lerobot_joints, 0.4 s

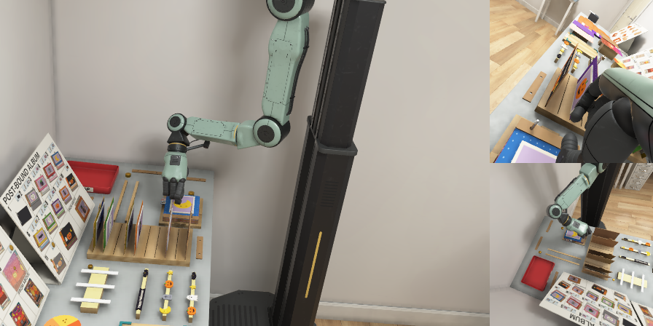R joints 27 -6 88 40 -102 -109, 348 4 82, -6 13 -99, 10 99 12, 11, tips 22 35 129, 23 77 131, 8 53 83, -13 48 75. Torso joints 822. Base. Camera 326 1595 1071, -10 -88 -46, -99 5 12
{"j1.pos": 27.4, "j2.pos": -6.3, "j3.pos": 88.1, "j4.pos": 39.8, "j5.pos": -101.7, "j6.pos": -109.1, "grip.pos": 9, "thumb_x.pos": 22.0, "thumb_y.pos": 35.4, "thumb_z.pos": 128.6, "index_x.pos": 23.3, "index_y.pos": 76.9, "index_z.pos": 131.0, "middle_x.pos": 7.8, "middle_y.pos": 53.3, "middle_z.pos": 83.0, "ring_x.pos": -13.5, "ring_y.pos": 48.1, "ring_z.pos": 74.6, "t1.pos": 822.4, "forward.pos": 0.0, "left.pos": 0.0, "turn_left.pos": 0.0}

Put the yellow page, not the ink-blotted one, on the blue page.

{"j1.pos": 32.4, "j2.pos": 3.6, "j3.pos": 82.5, "j4.pos": 41.6, "j5.pos": -107.1, "j6.pos": -90.0, "grip.pos": 8, "thumb_x.pos": 22.0, "thumb_y.pos": 35.9, "thumb_z.pos": 128.5, "index_x.pos": 23.1, "index_y.pos": 76.4, "index_z.pos": 130.9, "middle_x.pos": 7.8, "middle_y.pos": 52.2, "middle_z.pos": 88.5, "ring_x.pos": -13.5, "ring_y.pos": 48.8, "ring_z.pos": 79.2, "t1.pos": 822.3, "forward.pos": 0.2, "left.pos": 0.0, "turn_left.pos": 0.0}
